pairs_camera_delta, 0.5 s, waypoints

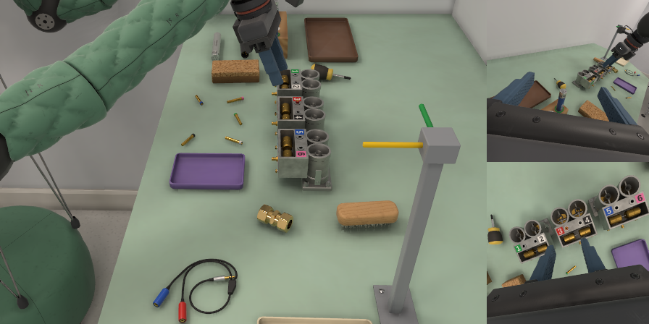R 65 -169 955, 37 76 53, -21 62 -75, 44. L 27 -478 1208, 61 63 -47, -78 42 -46, 110. Camera 597, -2 -78 -62

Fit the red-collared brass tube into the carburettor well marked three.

R: position x=-31 y=-23 z=-10 rotation rx=-1.9 ry=+6.6 rz=-8.2 | L: position x=+1 y=+0 z=+0
